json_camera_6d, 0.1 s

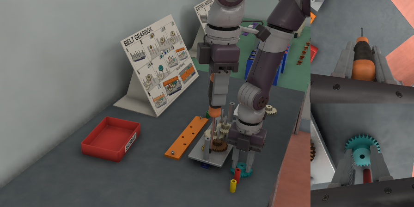R 252 178 1090, -3 88 47, 89 23 -38, 29. L 130 -17 800, -1 88 47, 10 47 -88, 30. Base. Camera 1541, 2 -88 -47
{"right": {"position": [0.252, 0.178, 1.090], "rotation": [0.447, -0.410, 0.795, 0.894, 0.230, -0.385], "gripper": 0.029}, "left": {"position": [0.130, -0.017, 0.800], "rotation": [0.995, -0.033, 0.091, 0.096, 0.474, -0.875], "gripper": 0.030}, "base": [0.000, 0.000, 0.000]}

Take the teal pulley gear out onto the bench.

{"right": {"position": [0.251, 0.178, 1.090], "rotation": [0.448, -0.410, 0.795, 0.894, 0.232, -0.384], "gripper": 0.000}, "left": {"position": [0.130, -0.017, 0.800], "rotation": [0.995, -0.034, 0.090, 0.096, 0.474, -0.875], "gripper": 0.021}, "base": [0.000, 0.000, 0.000]}
